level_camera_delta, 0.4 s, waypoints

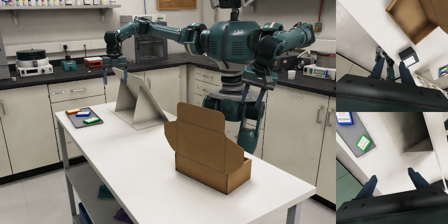R -265 310 1413, -1 100 1, 97 0 24, 85. L 286 305 1000, -17 94 29, -94 -24 23, 40. Base. Camera 555, -1 32 95, 100 3 0

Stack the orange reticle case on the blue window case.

R500500501500500500500 L500500501500500500500 B471432534
